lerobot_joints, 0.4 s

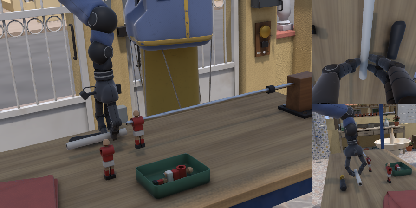R joints 101 35 -123 75 -64 15 -69, 927 -351 861, 4 2 -100, -94 -35 -4, 17, tips 0 -20 176, 15 20 178, -15 19 178. Torso joints 694. Camera 2247 -327 1378, -95 9 -31, 12 99 -7
{"j1.pos": 101.4, "j2.pos": 34.9, "j3.pos": -122.8, "j4.pos": 75.1, "j5.pos": -64.1, "j6.pos": 14.7, "j7.pos": -69.1, "grip.pos": 11, "thumb_x.pos": 0.0, "thumb_y.pos": -19.5, "thumb_z.pos": 175.6, "index_x.pos": 15.2, "index_y.pos": 19.8, "index_z.pos": 177.7, "middle_x.pos": -15.2, "middle_y.pos": 19.2, "middle_z.pos": 178.0, "t1.pos": 693.6}

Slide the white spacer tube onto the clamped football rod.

{"j1.pos": 103.0, "j2.pos": 39.0, "j3.pos": -120.4, "j4.pos": 75.4, "j5.pos": -56.8, "j6.pos": 10.9, "j7.pos": -71.1, "grip.pos": 1, "thumb_x.pos": 0.0, "thumb_y.pos": -2.8, "thumb_z.pos": 169.0, "index_x.pos": 15.2, "index_y.pos": 6.9, "index_z.pos": 172.8, "middle_x.pos": -15.2, "middle_y.pos": 5.4, "middle_z.pos": 173.1, "t1.pos": 693.1}
